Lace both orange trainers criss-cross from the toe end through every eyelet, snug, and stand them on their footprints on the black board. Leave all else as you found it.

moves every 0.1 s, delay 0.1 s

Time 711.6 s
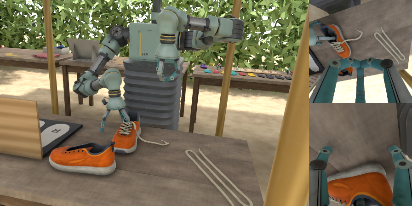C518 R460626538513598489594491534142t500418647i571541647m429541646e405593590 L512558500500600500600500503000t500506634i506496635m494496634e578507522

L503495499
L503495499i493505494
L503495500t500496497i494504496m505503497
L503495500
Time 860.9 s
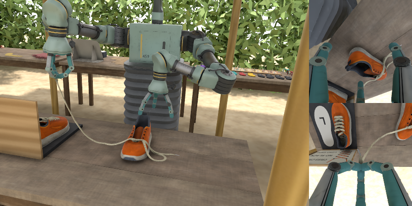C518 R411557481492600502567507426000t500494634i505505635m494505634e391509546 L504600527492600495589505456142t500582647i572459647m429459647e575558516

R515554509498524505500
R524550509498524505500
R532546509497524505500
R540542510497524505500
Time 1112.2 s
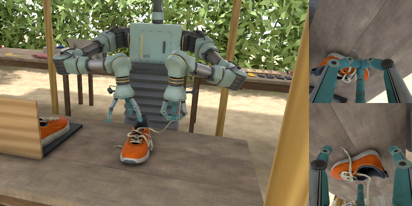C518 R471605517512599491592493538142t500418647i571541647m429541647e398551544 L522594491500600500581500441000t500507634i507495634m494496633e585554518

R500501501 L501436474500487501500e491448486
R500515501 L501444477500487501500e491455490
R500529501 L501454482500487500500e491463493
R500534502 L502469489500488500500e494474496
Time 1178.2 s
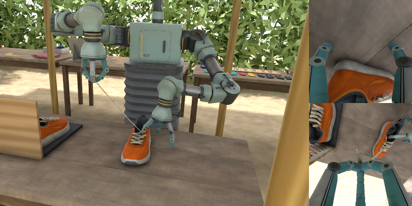C518 R443558486500600500592500460000t500494634i507504634m494504634e399509540 L507626511484598492580508441142t500582646i571459646m429459647e585574528

R497494501 Lm503503502
R497494500
R496494500
R497495500
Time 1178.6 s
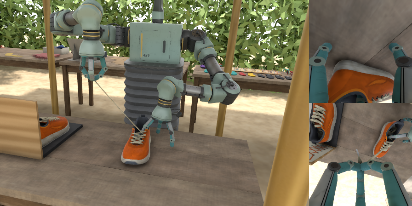C518 R442556486500600500592500460000t500494634i507504634m494504634e398508540 L507626511484598492580508441142t500582646i571459646m429459647e585574528

R497495500
R497495500
R496494500 Lm503503502
R496494501
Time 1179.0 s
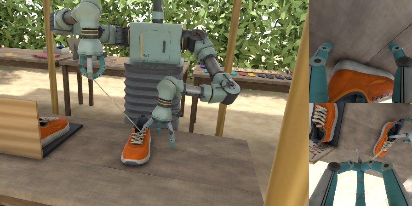C518 R441555486500600500592500460000t500494634i507504634m494504634e398508541 L507626511484598492580508441142t500582646i571459646m429459647e585574528

R497494501
R497494501
R500499501 L500499501500500500500
Lm504503502
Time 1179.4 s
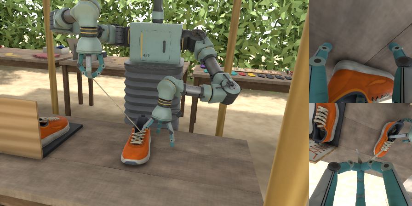C518 R440554486500600500592500460000t500494634i507504635m494504634e398507541 L507626511484598492580508441142t500582646i571459646m429459647e585574528

hold
hold
hold
hold
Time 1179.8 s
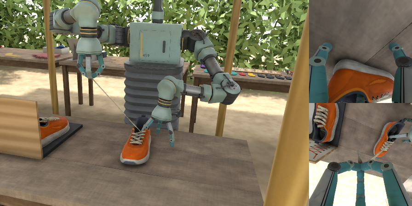C518 R440554486500600500592500460000t500494634i507504635m494504634e398507541 L507626511483598492580509441142t500582646i571459646m430460647e585574528

hold
Lm502501501
R501500501500501500500 L501499501
R501516502500513501500 L501494501
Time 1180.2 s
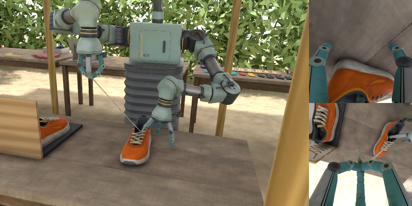C518 R440554486500600500592500460000t500494634i507504635m494504634e398507541 L507626511483598492580509441142t500582646i571459646m429460647e585574528

R500537504500528501500 L501487501
R500556506500541502500 L500480501m502500500
R500563506500546501500 L500477501
R503563507499547501500 L500469501
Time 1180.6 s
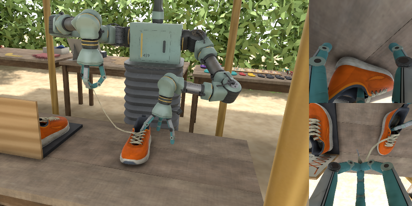C518 R440567487499600501575501433000t500494634i507504635m494504634e397511541 L507622511484598492580509441142t500582646i571459646m430460647e585571526

R508561508499548501500 L500461501m501500500
R517557511499548501500 L500454501
R526553513499548501500 L500452503m499499499
R535548515498548501500 L498462520501495498500e493469484
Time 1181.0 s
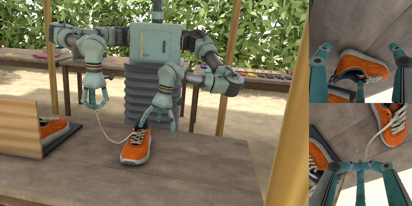C518 R443588489498600501528501404000t500494634i507504635m494504634e396519540 L507609511484598492580508441142t500582646i571459646m431460647e585562521

R542543517498548501500e526518484 L495476541503490496500e484474484
R548537519498548501500 L492488560505485494500e474477483
R550532521498547501500 L491494566505483493500m499500500e466477482
R538522517498536501500 L494495551504487495500e471483487
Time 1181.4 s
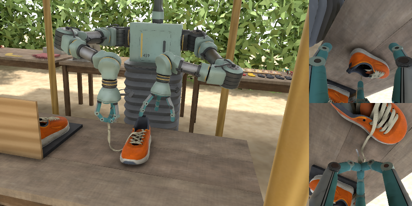C518 R458603494497600501473500404000t500494634i507504635m494504634e404524535 L505601524489599494587506451142t500582646i571459646m430459646e581552516

R522511511 L497497530502492497500
hold
hold
hold
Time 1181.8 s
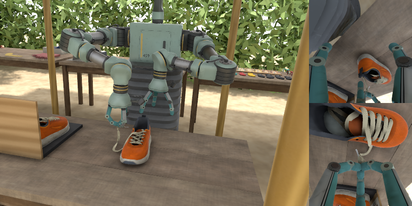C518 R465607497496600500450498413000t500494634i507504635m494504634e411525532 L505600534493600495591504459142t500582646i571459646m429459646e573547512

hold
hold
hold
hold
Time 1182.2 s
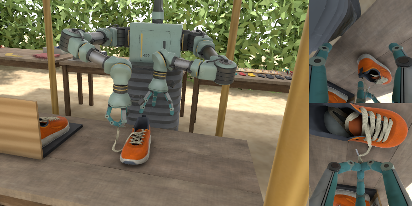C518 R465607497496600500450498413000t500494634i507504635m494504634e411525532 L505600534493600495591504459142t500582646i571459646m429459646e573547512

hold
hold
hold
L500499501
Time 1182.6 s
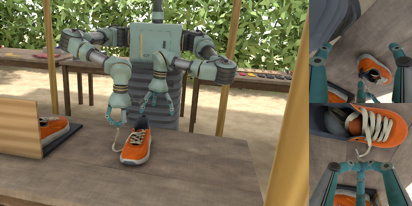C518 R465607497496600500450498413000t500494634i507504635m494504634e411525532 L505600534493600495591504459142t500582646i571459646m429459646e573547512

hold
hold
R501498502500503503500
R503497503499508509500
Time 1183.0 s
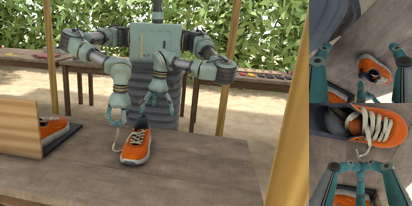C518 R465607497496600500450498413000t500494634i507504635m494504634e411525532 L505600534493600495591504459142t500582646i571459646m429459646e573547512

R505496504497512514500
R508497505496514517500
R510499506495514517500
R512501506495514517500
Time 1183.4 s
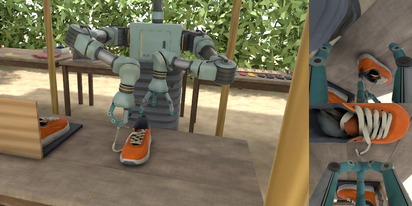C518 R466607498481598499440487421000t500494634i507504635m494504634e419521528 L505600534493600495591504459142t500582646i571459646m429459646e573547512

R510501505496511514500
hold
hold
hold
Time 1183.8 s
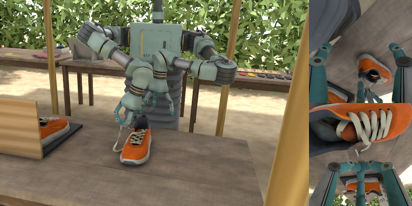C518 R469607499466594499434475429000t500494634i507504635m494504634e433517525 L505600534493600495591504459142t500582646i571459646m429459646e573547512

R499499502499500500500
hold
hold
R501500501500500500500
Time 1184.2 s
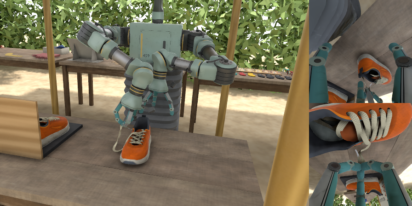C518 R469607499466594498434475429000t500494634i507504635m494504634e433517525 L505600534493600495591504459142t500582646i571459646m429459646e573547512

R501501501
R501502501
R501502501
R502502501
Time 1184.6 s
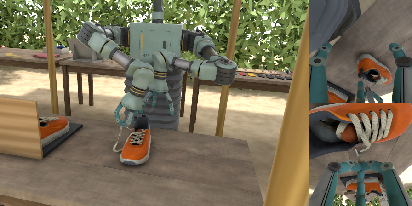C518 R470608499466594498434475429000t500494634i507504635m494504634e433517525 L505600534493600495591504459142t500582646i571459646m429459646e573547512

R503501501
R504501502
R504500502
R504500502
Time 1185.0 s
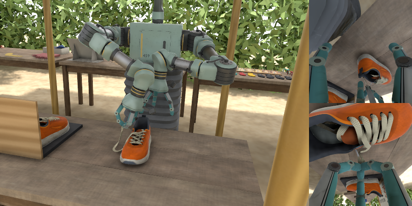C518 R471609499466594498434475429000t500494634i507504635m494504634e434518525 L505600534493600495591504459142t500582646i571459646m429459646e573547512

R503500501
R502500501
hold
hold
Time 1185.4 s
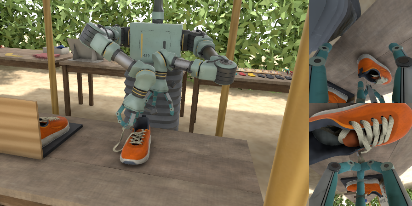C518 R472609499466594498434475429000t500494634i507504635m494504634e436518524 L505600534493600495591504459142t500582646i571459646m429459646e573547512

L500500499
L501505488498503503500
R500499501 L502512474496506507500
R500499501500499499500 L504517464494508509500
L506519460493509510500
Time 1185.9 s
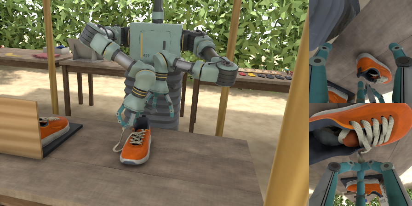C518 R472609499466594498434475429000t500494634i507504635m494504634e436518524 L504602531490599494590506457142t500582646i571459646m429459646e577551514

R500499501500499499500 L506519459493509510500e531540529
R500499501500499499500 L505520461493509510500
R500499501500498499500 L503525470494506507500
R500500501500498498500 L501529482
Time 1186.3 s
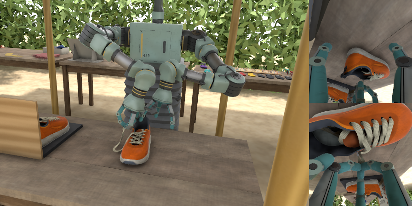C518 R472609499467594498435476428000t500494634i507504635m494504634e435519524 L506609516478597489584513447142t500582646i571459646m429459646e588564523

R501500501500498498500 L499527494
R501500501500498498500 L498521500
R501500501500498498500 L498516504
R501500502500498498500 L498514505500500500500
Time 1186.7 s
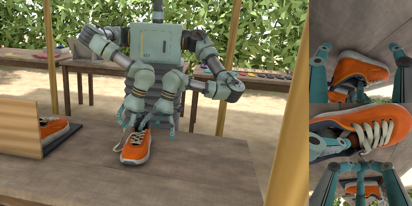C518 R473610499469595497436477427000t500494634i507504635m494504634e434519525 L506618511474596487582514444142t500582646i571459646m429459646e590572528

R502501502500498498500 L499512505
R503501502500498498500 L499510504
R504501501500498498500 L500507503
R504501501500498498500 Lm501499500
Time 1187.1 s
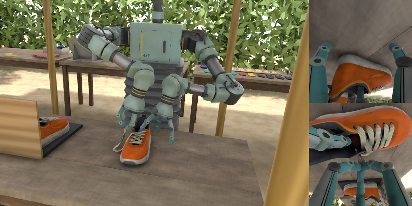C518 R473610499471596497437478425000t500494634i507504635m494504634e433520525 L506623513474596487582515444142t500582646i571459646m428460646e590575531

R504501501 Lm501499501
R503501501 L499499501m502499501
Lm502499501
R501500501
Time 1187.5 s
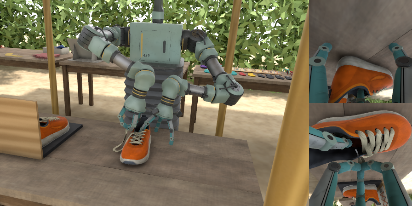C518 R475611499473596496438480424000t500494634i507504635m494504634e433521525 L506624513474596487582515444142t500582646i571459646m428459646e590575531

hold
hold
Lm502499500
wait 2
L500495500
R500499502 L501490500m502500501
